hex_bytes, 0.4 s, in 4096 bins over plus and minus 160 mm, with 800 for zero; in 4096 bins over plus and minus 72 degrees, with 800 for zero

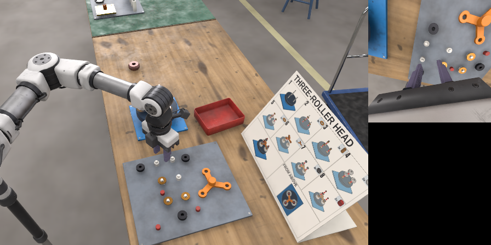R -65 762 594, 0 100 1, 72 0 -69, 36. Base. Camera 842, 0 72 69, 100 -1 0

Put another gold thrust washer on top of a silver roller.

660989946800800800AB1800800800
